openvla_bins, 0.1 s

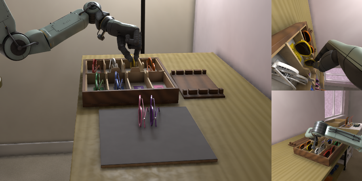R -9 -126 1416, 18 88 -44, 98 -19 2, 0, tips 19 46 148, 22 63 150, 8 54 75, -13 52 67. Base. Camera 467, 0 -94 -35

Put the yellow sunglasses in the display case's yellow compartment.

128 133 130 128 128 128 1 128 128 128 128 128 128 128 128 128 128 128 128 128 128 128
